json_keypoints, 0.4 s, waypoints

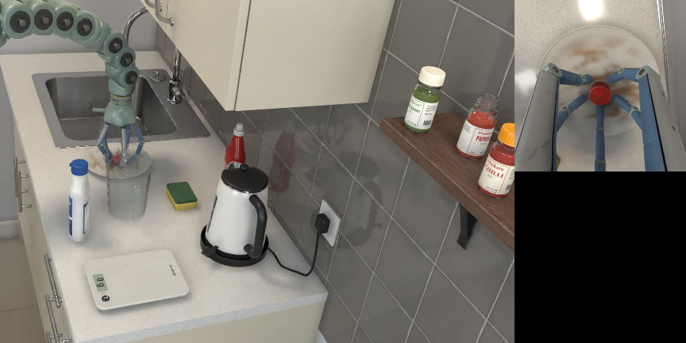R 582 124 20, 0 0 -100, 96 28 0, 48, tips 0 -31 191, 29 -10 192, 18 24 192, -18 25 192, -30 -10 192. Camera 131 -1548 1100, 41 74 -52, 91 -40 15
{"arm": {"points": [582.1, 123.9, 139.8, 549.5, 115.0, 19.7, 615.3, 133.9, 19.9], "thumb": [0.0, -30.7, 191.2], "index": [29.4, -9.6, 191.7], "middle": [17.7, 24.4, 191.7], "ring": [-17.9, 24.7, 191.6], "little": [-29.6, -9.6, 191.7]}}

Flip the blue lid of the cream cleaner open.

{"arm": {"points": [556.0, 80.4, 261.7, 518.7, 70.2, 141.5, 593.9, 91.7, 141.8], "thumb": [0.0, -35.6, 191.2], "index": [33.4, -10.6, 191.7], "middle": [20.7, 28.4, 191.7], "ring": [-20.9, 28.7, 191.6], "little": [-33.6, -10.6, 191.7]}}
